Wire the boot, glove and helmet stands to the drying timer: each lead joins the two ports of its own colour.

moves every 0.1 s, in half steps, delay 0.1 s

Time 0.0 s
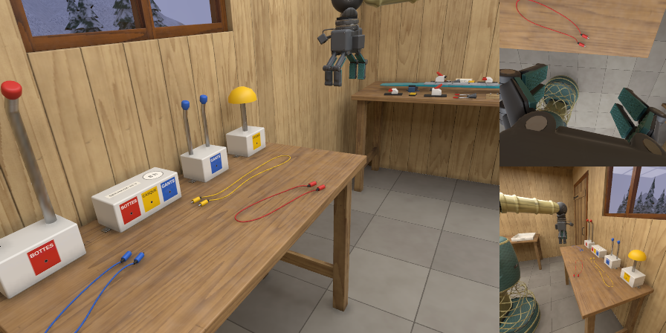C522 R567543509500600500574500567112e685487486

hold
B504500505
B513500518
R494502502 B525501534
R490506501 B535502549
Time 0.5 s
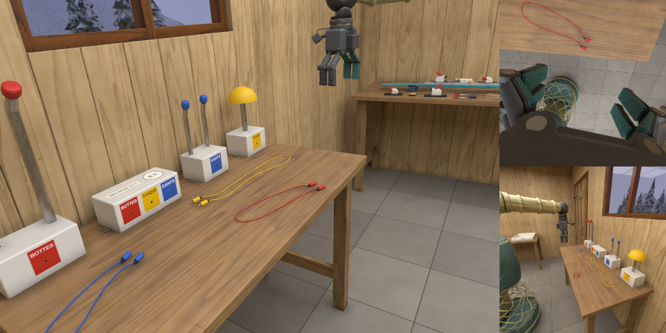C522 R559542508500600500572500570112e680487489

B542502559
R495500497 B546503563
B547503564
B544502558
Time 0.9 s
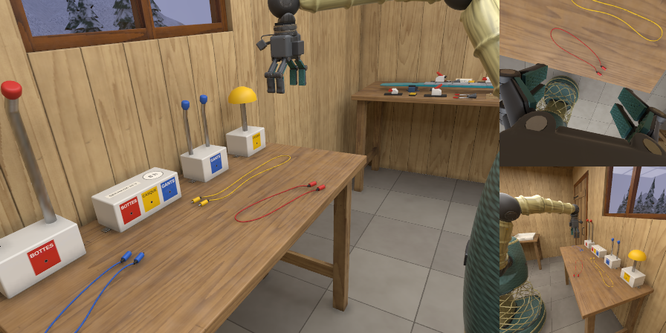C522 R517543500500600500558500582112e643487503

B537502548
R508494498 B526501537
B514500519
R508496500
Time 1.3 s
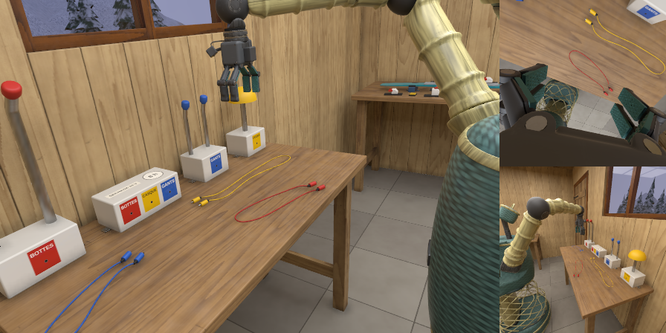C522 R488544490501600500547499588112e609487509

R509496502
hold
hold
R490514503500498500460
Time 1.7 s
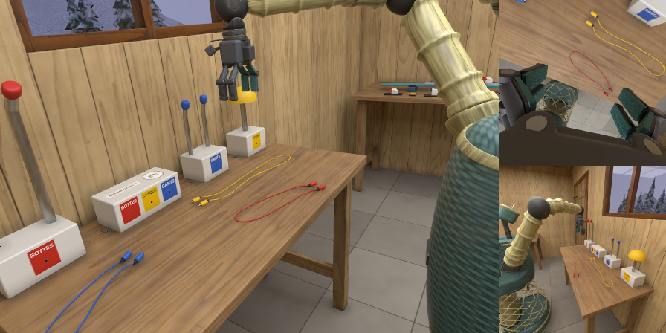C522 R489543490500600500546500589112e607487510

R484530509500496500460
R473552516500488500460
R464568520500478500460e465532524
R457580524501466502460e458544535
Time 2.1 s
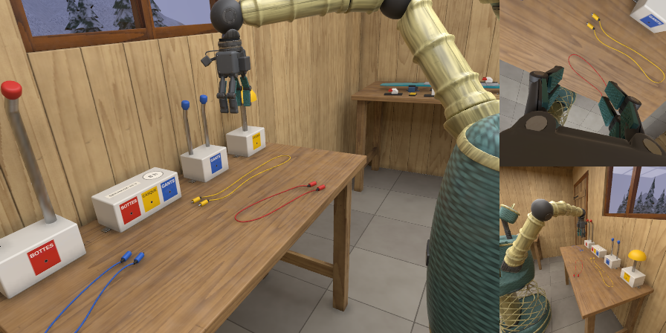C522 R483554493501600500537499593060e601491513

R453588525501454502470e454552538
R453590525501450502500e454556536
R453590525501448502500
R453588525501448502500
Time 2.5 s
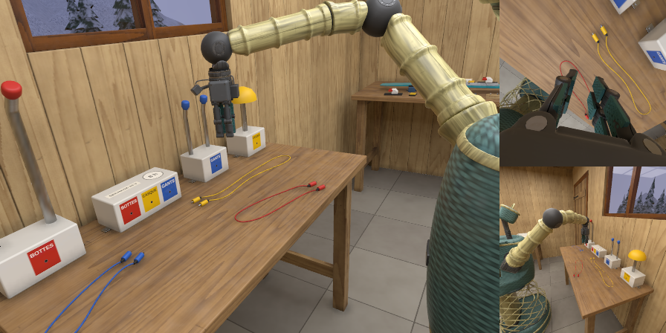C522 R474571499500600500507500600030e593500519

R451588526499448504500
R451588526499448504500e457566531
R454590527501448502500e454568527
R454590527501448502500e454566521
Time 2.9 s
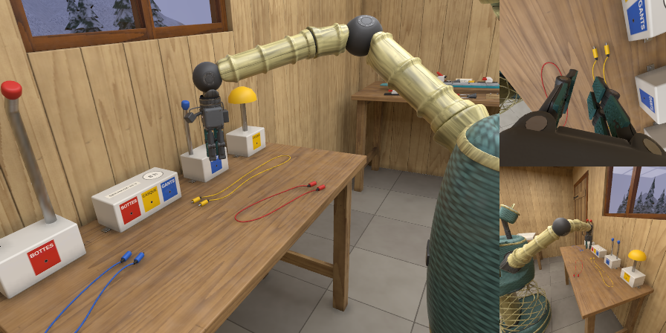C522 R463590505499600499467500594030e583513525

R451588524499448502500e455566517
R451588526499450502500e454566513
R451588526501456504500e455564508
R456578522501470504500e459556503
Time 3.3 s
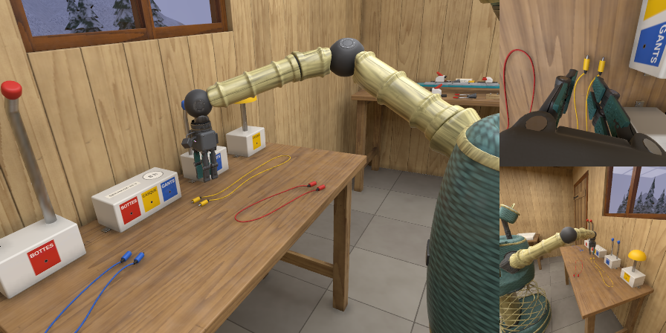C522 R453611511499600497434501575030e572528529

R464564520501484502500e465546499
R473544516
R482528509501498502500
R492514502
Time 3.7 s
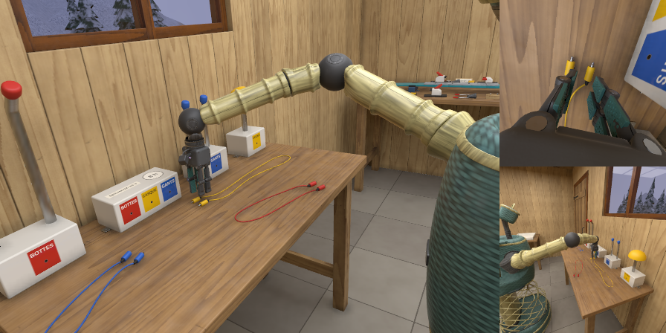C522 R446624515498600497426500567030e564539529

hold
R500498500
hold
hold
hold
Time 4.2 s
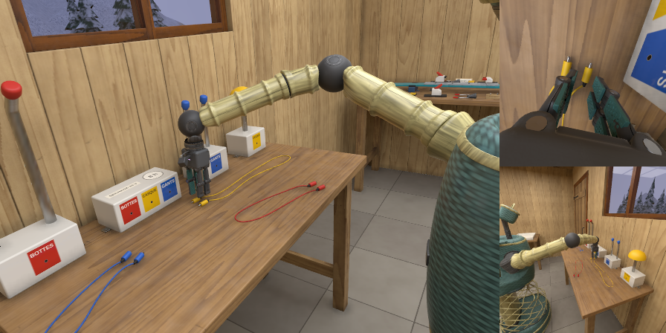C522 R445625515498600497426500567030e563540529

R502500499500508500496
R502504499500520500500
R502506499500530500500
R502508499500532500500
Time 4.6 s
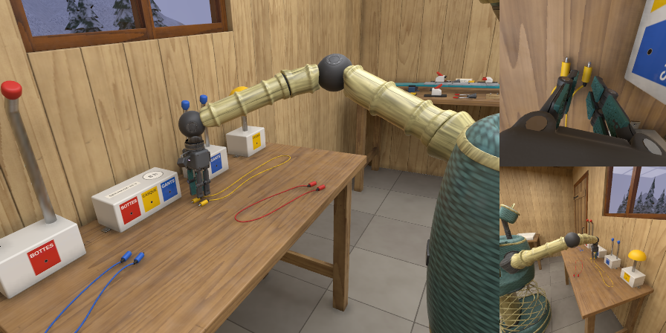C522 R445626515497600498436500577026e563538528

R504508499500526500500
R502510499e499506502
R500510500
R500512500
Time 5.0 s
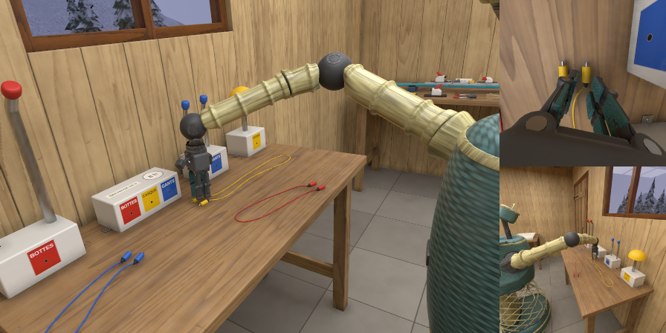C522 R446627515497600498445500583026e563538528

R499510498
R499510498
R500510500
R500510500
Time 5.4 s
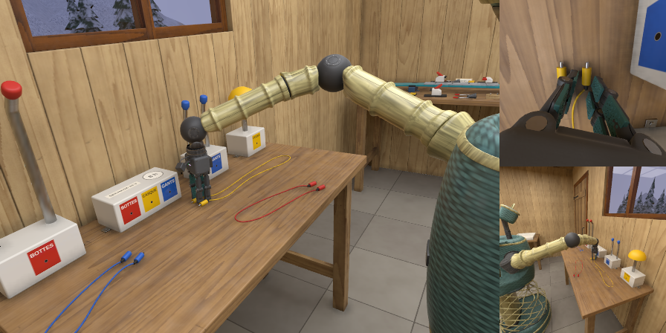C522 R446630515497600498445500583026e562539528

R500510500
R500500500
hold
hold
